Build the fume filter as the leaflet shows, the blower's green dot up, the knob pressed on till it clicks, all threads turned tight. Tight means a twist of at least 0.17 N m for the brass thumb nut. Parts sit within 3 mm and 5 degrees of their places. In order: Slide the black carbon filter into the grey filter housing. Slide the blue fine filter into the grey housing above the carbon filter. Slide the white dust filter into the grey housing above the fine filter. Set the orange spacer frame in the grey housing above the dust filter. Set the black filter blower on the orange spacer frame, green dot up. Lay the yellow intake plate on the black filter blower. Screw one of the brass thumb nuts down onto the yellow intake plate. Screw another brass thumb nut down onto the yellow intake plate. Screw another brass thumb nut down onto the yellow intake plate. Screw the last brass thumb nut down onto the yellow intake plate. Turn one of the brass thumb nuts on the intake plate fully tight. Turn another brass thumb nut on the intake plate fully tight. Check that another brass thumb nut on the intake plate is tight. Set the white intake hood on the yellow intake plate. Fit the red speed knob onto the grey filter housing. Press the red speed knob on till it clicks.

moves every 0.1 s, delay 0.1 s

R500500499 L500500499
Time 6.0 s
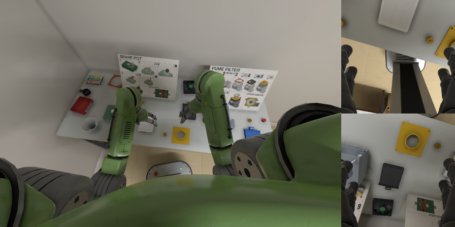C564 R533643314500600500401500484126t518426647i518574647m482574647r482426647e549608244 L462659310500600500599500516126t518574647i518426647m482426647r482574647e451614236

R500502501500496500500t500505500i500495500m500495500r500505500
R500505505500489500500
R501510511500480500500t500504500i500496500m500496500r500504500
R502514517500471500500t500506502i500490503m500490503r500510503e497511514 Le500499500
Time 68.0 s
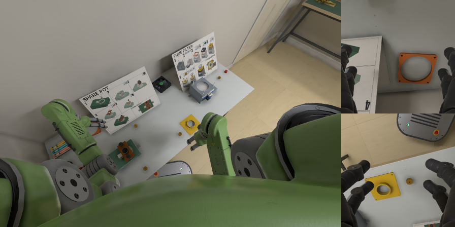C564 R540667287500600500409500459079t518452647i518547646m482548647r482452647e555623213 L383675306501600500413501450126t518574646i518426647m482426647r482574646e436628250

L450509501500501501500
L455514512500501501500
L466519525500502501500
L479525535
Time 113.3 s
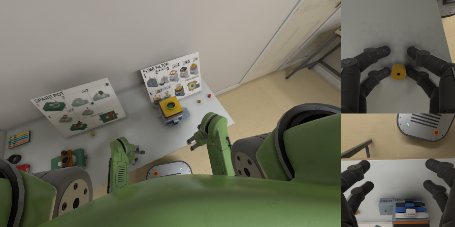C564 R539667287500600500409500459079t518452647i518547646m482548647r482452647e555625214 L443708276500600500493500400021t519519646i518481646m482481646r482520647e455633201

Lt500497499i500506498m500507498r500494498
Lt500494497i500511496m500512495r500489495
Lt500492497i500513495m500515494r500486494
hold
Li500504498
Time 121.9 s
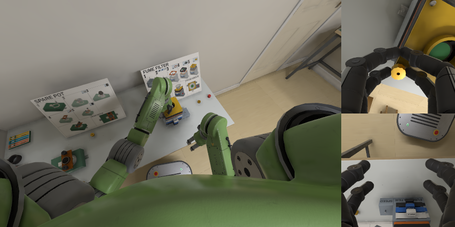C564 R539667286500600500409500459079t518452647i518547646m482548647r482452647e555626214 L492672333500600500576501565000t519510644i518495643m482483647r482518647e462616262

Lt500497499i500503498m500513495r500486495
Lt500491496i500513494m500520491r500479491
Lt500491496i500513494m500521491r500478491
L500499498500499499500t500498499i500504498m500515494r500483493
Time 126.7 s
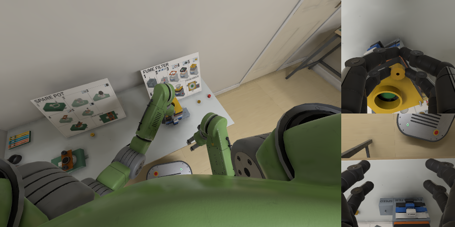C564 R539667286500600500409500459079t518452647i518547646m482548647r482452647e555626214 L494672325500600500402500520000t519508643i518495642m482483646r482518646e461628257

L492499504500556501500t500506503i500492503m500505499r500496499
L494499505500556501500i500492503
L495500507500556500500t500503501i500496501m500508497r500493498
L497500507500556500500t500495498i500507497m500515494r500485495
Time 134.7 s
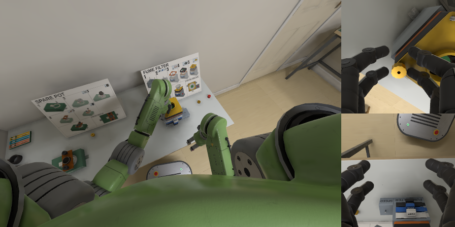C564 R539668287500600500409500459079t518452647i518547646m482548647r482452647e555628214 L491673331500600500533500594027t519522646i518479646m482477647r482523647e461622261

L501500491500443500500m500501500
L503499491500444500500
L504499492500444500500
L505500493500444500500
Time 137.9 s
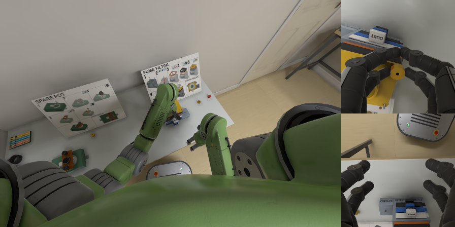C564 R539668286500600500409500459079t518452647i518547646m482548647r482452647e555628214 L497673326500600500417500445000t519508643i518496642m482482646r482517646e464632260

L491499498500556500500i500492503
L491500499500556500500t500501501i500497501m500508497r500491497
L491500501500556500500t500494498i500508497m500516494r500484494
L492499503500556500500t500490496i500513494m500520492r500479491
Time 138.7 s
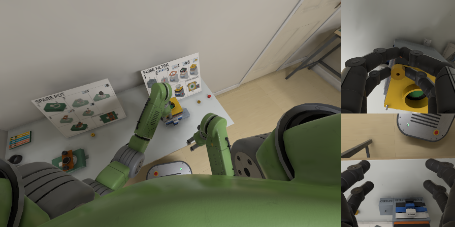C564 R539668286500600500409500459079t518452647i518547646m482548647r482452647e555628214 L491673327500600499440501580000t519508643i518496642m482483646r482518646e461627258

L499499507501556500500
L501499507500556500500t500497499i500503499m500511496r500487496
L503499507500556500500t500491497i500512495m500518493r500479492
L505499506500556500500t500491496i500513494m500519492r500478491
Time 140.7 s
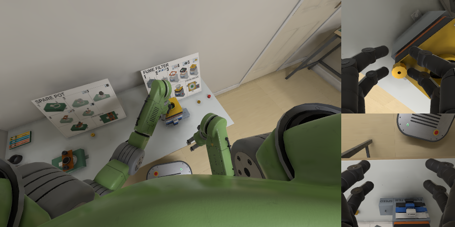C564 R539668287500600500409500459079t518452647i518547646m482548647r482452647e555628214 L490673330500600500524500597029t519523646i518478646m482477647r482523647e461624260

L502500491500444500500r500499500
L503500492500444500500
L505499493500444500500
L506499494499444500500
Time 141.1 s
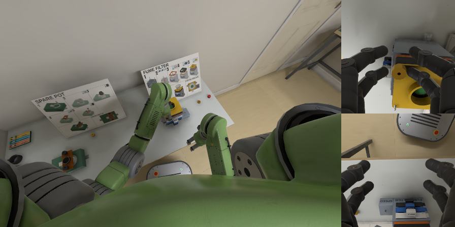C564 R539668287500600500409500459079t518452647i518547646m482548647r482452647e555628214 L491673327500600500445500584029t519523646i518477646m482477647r482522647e461628258

L507500495499444500500
L508500497500444500500
L508500498500444500500
L508499500500444500500
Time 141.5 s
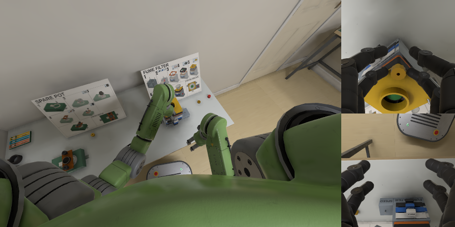C564 R539668287500600500409500459079t518452647i518547646m482548647r482452647e555628214 L494673325500600500402500517029t519523646i518477646m482477647r482522647e462631258

L508499501500443500500
L507499503500443500500
L506500505500444500500
L505500506500444500500
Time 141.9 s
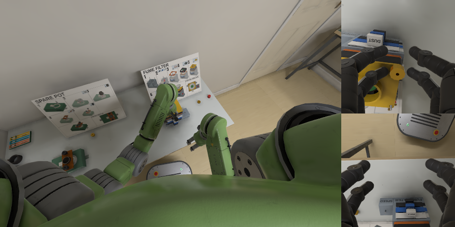C564 R539668287500600500409500459079t518452647i518547646m482548647r482452647e555628214 L497673325500600500414500449029t519523646i518477646m482477647r482522647e464632260

L503499506500444500500
L502499507501447500500
L500500504501466500500
hold
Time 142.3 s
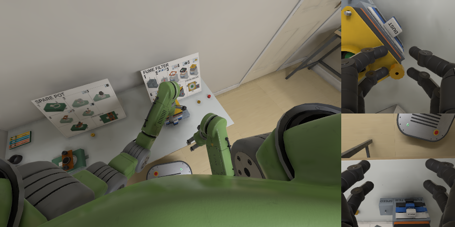C564 R539668286500600500409500459079t518452647i518547646m482548647r482452647e555628214 L499673328500600499478499402029t519523646i518477646m482477647r482522647e466633264

L499499499
hold
Lt500498500i500502500m500503500r500497500
Lt500492500i500508500m500505500r500495500
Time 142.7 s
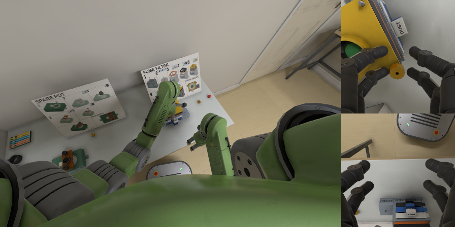C564 R539668287500600500409500459079t518452647i518547646m482548647r482452647e555628214 L499673329500600500498500400029t519523646i518477646m482477647r482522647e466633264

L500500499500502500500t500491500i500506500r500495500
L500500499500503500500t500496500m500505500r500495500
L500500498t500499500i500502500m500501500r500499500
L500500498500502499500t500498499i500505498m500506498r500494498
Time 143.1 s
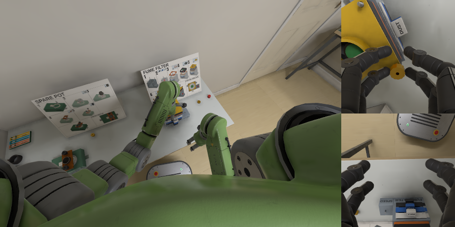C564 R539668286500600500409500459079t518452647i518547646m482548647r482452647e555628214 L500673329500600500496500400015t519515646i518483646m482481647r482519647e466633264

L500500498500506499500t500493497i500512496m500513495r500487495
L498500495500524500500t500488495i500517493m500520492r500480492
L497499492500544500500i500514494m500520492r500480492
L496499491500554500500i500508496m500520492
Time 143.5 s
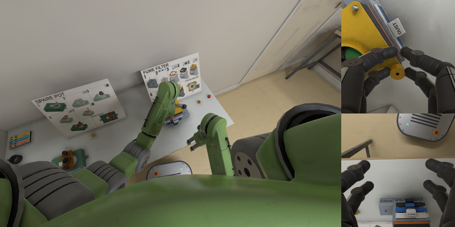C564 R539668286500600500409500459079t518452647i518547646m482548647r482452647e555628214 L499673328500600500481500402000t519508643i518494643m482482646r482517646e465633263

L495499492500556500500t500502501i500498501m500511497r500490497
L493499493500556500500t500506502i500492503m500505499r500496499
L492499494500556500500
L492500496500556500500t500501500i500498500m500508497r500493497
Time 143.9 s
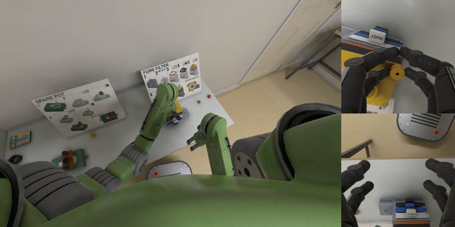C564 R539668287500600500409500459079t518452647i518547646m482548647r482452647e555628214 L497673326500600500416500445001t519510644i518493643m482481647r482517647e464633260

L492500498500556500500t500494498i500508497m500516494r500485494
L491499499500556500500t500490496i500513494m500521491r500480491
L491499501500556500500
L492499503500556500500t500498499i500503499m500515494r500484494
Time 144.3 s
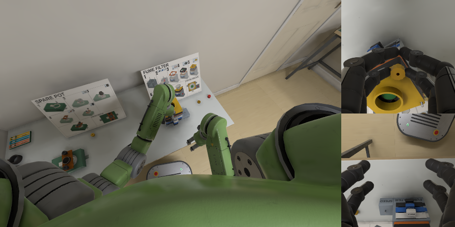C564 R539668286500600500409500459079t518452647i518547646m482548647r482452647e555628214 L494673325500600500403500523000t519507643i518495642m482482646r482518646e462631258

L493499504500556500500t500505502i500493503m500505499r500495499
L495499505501556500500t500506502i500492503m500504499r500496499
L496499506501556500500
L497499507500556500500t500498499i500504498m500511496r500487495
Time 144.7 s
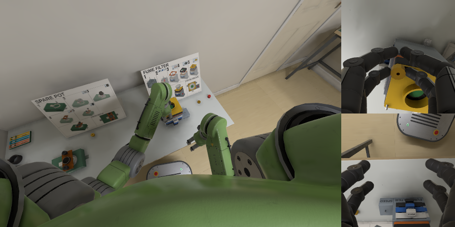C564 R539668286500600500409500459079t518452647i518547646m482548647r482452647e555628214 L491673327500600500449500586005t519511645i518490644m482482646r482519647e461628259

L499499508500556500500t500491497i500513495m500518493r500480492
L501500508501556500500t500491496i500513494m500519492r500478491
L503499507501556500500
L504499506500556500500t500502501i500498501m500510497r500489497
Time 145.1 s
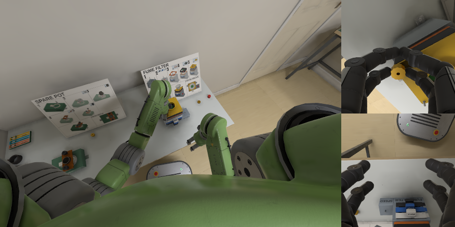C564 R539668286500600500409500459079t518452647i518547646m482548647r482452647e555628214 L490673331500600500527500596000t519507643i518495642m482483646r482518646e461625261

L505499505500553500500t500506502i500492503m500503499r500495498
L504499502500534500500r500495498
Lt500501500i500497501m500507497r500491497
L500499499501502499500t500494498i500508497m500515494r500484494
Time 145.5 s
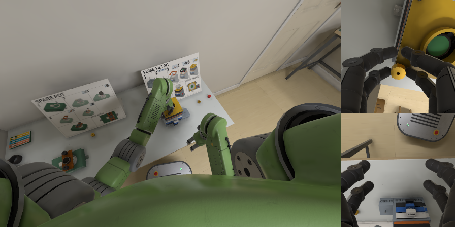C564 R539668286500600500409500459079t518452647i518547646m482548647r482452647e555628214 L492673333499600500582501557006t519512645i518490644m482482646r482519647e463622263

Lt500490496i500513494m500519492r500479492
Lm500519492
L500499498t500496498i500507497r500480492
L500499498500498500500t500501500i500501500m500513495r500486495
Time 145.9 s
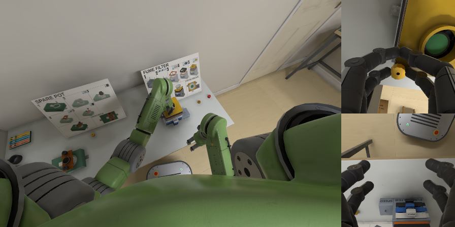C564 R539668286500600500409500459079t518452647i518547646m482548647r482452647e555628214 L492673333500600500583500556000t519507643i518495642m482483646r482518646e463622263

L499499497500494500500t500509502i500490503m500503499r500496498
L497499495500476500500t500515503i500483504m500496500r500504500
L496499493500456500500t500513503i500484504m500495501r500505500
L496499492500446500500m500495500
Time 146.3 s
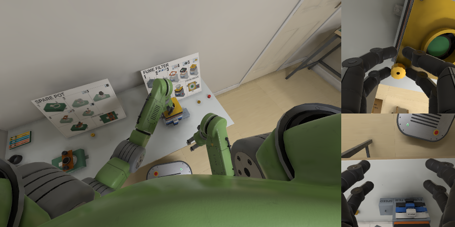C564 R539668286500600500409500459079t518452647i518547646m482548647r482452647e555628214 L492673332500600500574500568012t519516645i518487644m482482646r482519646e462623262

L496500491500444500500t500502501m500497501
L498500491499444500500m500499500
L499500491499444500500
L502499491500443500500r500499500
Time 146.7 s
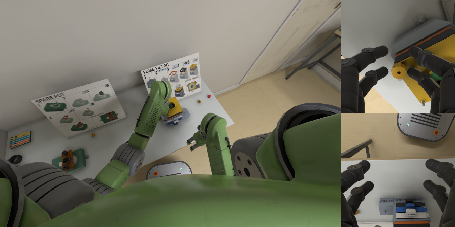C564 R539668287500600500409500459079t518452647i518547646m482548647r482452647e555628214 L491673330500600500503500600029t519523647i518478647m482477647r482523646e461626260

L503500491500443500500
L505500492500444500500
L506499494500444500500
L507499496500444500500
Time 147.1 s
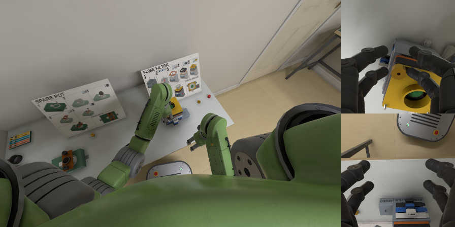C564 R539668287500600500409500459079t518452647i518547646m482548647r482452647e555628214 L492673326500600500429500571029t519523647i518478647m482477646r482522646e461630258

L508500497499444500500
L508500498499444500500
L508499500500443500500
L508499502500444500500
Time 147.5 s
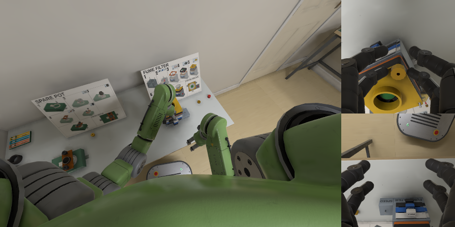C564 R539668287500600500409500459079t518452647i518547646m482548647r482452647e555628214 L495673325500600500400500497029t519523647i518478647m482477646r482522646e462632259

L507499503500444500500
L506500504500444500500
L504500506501443500500
L503500507501443500500
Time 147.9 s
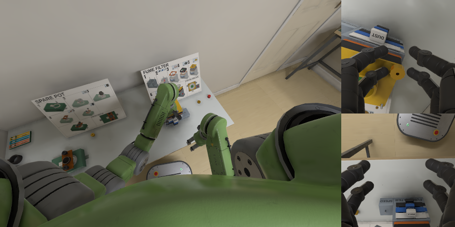C564 R539668287500600500409500459079t518452647i518547646m482548647r482452647e555628214 L498673326500600499433499425029t519523647i518478647m482477646r482522646e464633261

L502499507500447500500
L500499504500467499500
L499499501500487499500
hold
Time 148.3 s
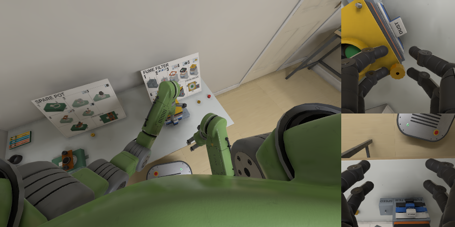C564 R539668286500600500409500459079t518452647i518547646m482548647r482452647e555628214 L499673329500600500494500400029t519523647i518478647m482477646r482522646e466633264

hold
L500500498501502500500t500496500i500503500m500503500r500498500
Lt500494500i500505500m500505500r500496500
L500500499500502501500t500494500i500505500r500496500
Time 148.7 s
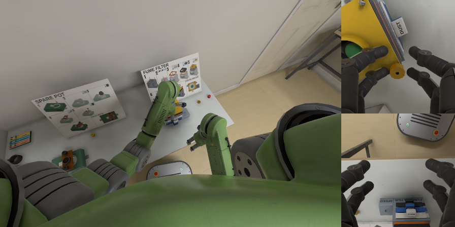C564 R539668287500600500409500459079t518452647i518547646m482548647r482452647e555628214 L499673329501600500498500400028t519522647i518478647m482478646r482522646e466634264

L500500499500503500500t500494500i500505500m500499500r500496500
L500500499500503500500i500505500m500499500r500496500
L499499498500506500500t500498499i500504499m500505499r500496499
L498499495500524500500t500495497i500508496m500512496r500490496
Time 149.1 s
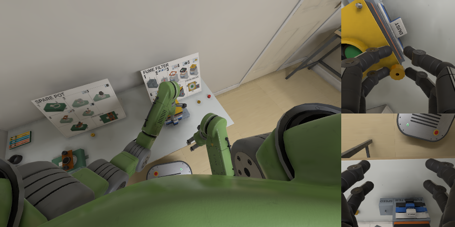C564 R539668286500600500409500459079t518452647i518547646m482548647r482452647e555628214 L500673329500600500494500400014t519514647i518484647m482479647r482518647e466634264

L497499492500544500500t500490495i500514493m500519493r500484493
L496500491500554500500t500490495i500515493m500521492r500481492
L495499492500555500500i500510496m500520492
L493499493500556500500t500498499i500503499m500516494r500486495
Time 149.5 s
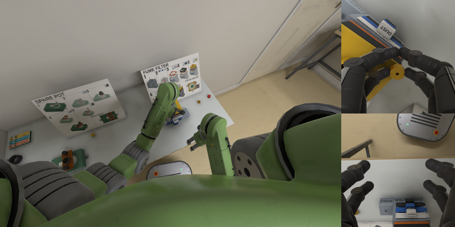C564 R539668286500600500409500459079t518452647i518547646m482548647r482452647e555628214 L499673327500600500453500411000t519507643i518494642m482482646r482517646e465634261

L492499494500556500500t500505502i500493503m500505499r500496499
L492499496500556500500t500506502i500492503m500504499r500497499
L491499497500556500500t500504502
L491500499500556500500t500497499i500504498m500511496r500489496
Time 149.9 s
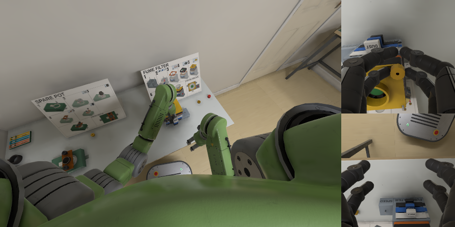C564 R539668287500600500409500459079t518452647i518547646m482548647r482452647e555628214 L496673325500600500402500482004t519511645i518490644m482482647r482518646e463633259

Re500501500 L491500501500556500500t500491496i500513494m500518492r500482492e496491498
L492500503500556500500t500491496i500514494m500519492r500480492
L493499505500556500500i500508496
L495499506500556500500t500501501i500498501m500509497r500490497
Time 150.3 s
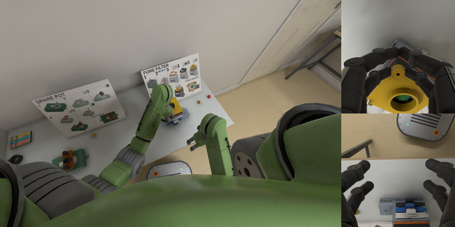C564 R539669287500600500409500459079t518452647i518547646m482548647r482452647e555629214 L492674326500600500419500559000t519507643i518495642m482483646r482518646e461631258

L496499507500556500500t500505502i500492503m500503499r500496499
L498499507501556500500t500505502
L500499507501556500500t500502500i500498501m500507498r500493498
L501499507500556500500t500494498i500508497m500514495r500485495
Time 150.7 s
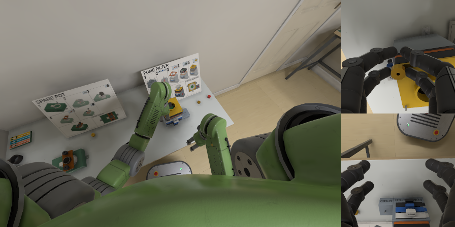C564 R539669287500600500409500459079t518452647i518547646m482548647r482452647e555629214 L490674329500600499487501599006t519511645i518490644m482482646r482519646e461627260

L503499507500556500500t500490496i500514494m500519492r500480492
L505499506500556500500i500511495
L506499505500553499500t500498499i500504499m500514495r500484495
L504499502500534499500t500505502i500493503m500504499r500495499
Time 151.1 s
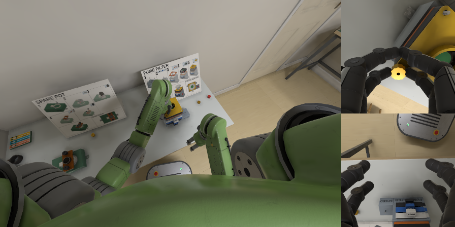C564 R539669286500600500409500459079t518452647i518547646m482548647r482452647e555629214 L491674332499600499563501578000t519507643i518495642m482484646r482518646e462624262

L502499499501513500500t500506502i500492503m500503499r500496499
Li500494502
Lt500497499i500504498m500511496r500488496
Lt500493497i500510496m500515494r500484494
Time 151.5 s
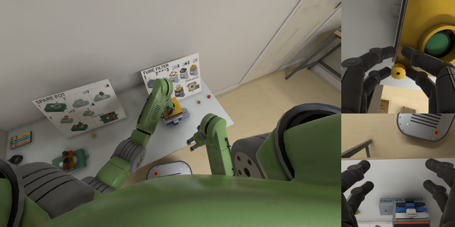C564 R539669286500600500409500459079t518452647i518547646m482548647r482452647e555629214 L492674333499600500583500556008t519512645i518488645m482482646r482519647e463623263

L500500498500498500500t500497498i500505497m500511496r500488495
L500499497500495500500t500508501i500492502m500502499r500497498
L501499494500484500500t500514503i500484504m500496500r500503500
L503499490500471499500t500512503i500485504m500495501r500504501
